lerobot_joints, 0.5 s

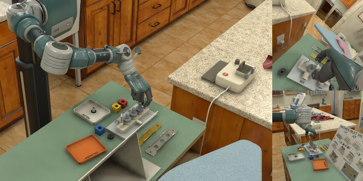R joints 91 23 -109 106 47 -72 97, 540 31 950, -1 1 -100, 100 -1 -1, 42, tips 15 18 124, 24 75 125, 6 76 125, -10 40 66, -22 39 60. Torso joints 748. Base. Camera 1312 -1154 2045, -45 67 -59, 81 59 5
{"j1.pos": 91.3, "j2.pos": 23.4, "j3.pos": -109.3, "j4.pos": 106.5, "j5.pos": 46.8, "j6.pos": -71.6, "j7.pos": 96.7, "grip.pos": 44, "thumb_x.pos": 14.8, "thumb_y.pos": 18.3, "thumb_z.pos": 124.4, "index_x.pos": 23.7, "index_y.pos": 75.4, "index_z.pos": 125.3, "middle_x.pos": 6.4, "middle_y.pos": 75.8, "middle_z.pos": 125.0, "ring_x.pos": -10.2, "ring_y.pos": 40.3, "ring_z.pos": 66.0, "little_x.pos": -21.6, "little_y.pos": 39.1, "little_z.pos": 59.6, "t1.pos": 748.0, "forward.pos": 0.0, "left.pos": 0.0, "turn_left.pos": 0.0}

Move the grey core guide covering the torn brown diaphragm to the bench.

{"j1.pos": 89.7, "j2.pos": 22.2, "j3.pos": -111.8, "j4.pos": 104.8, "j5.pos": 44.4, "j6.pos": -69.6, "j7.pos": 98.7, "grip.pos": 44, "thumb_x.pos": 15.0, "thumb_y.pos": 18.0, "thumb_z.pos": 124.4, "index_x.pos": 23.7, "index_y.pos": 75.6, "index_z.pos": 125.3, "middle_x.pos": 6.4, "middle_y.pos": 75.7, "middle_z.pos": 125.5, "ring_x.pos": -10.3, "ring_y.pos": 40.2, "ring_z.pos": 65.5, "little_x.pos": -20.8, "little_y.pos": 39.1, "little_z.pos": 59.7, "t1.pos": 745.6, "forward.pos": 0.0, "left.pos": 0.0, "turn_left.pos": 0.0}
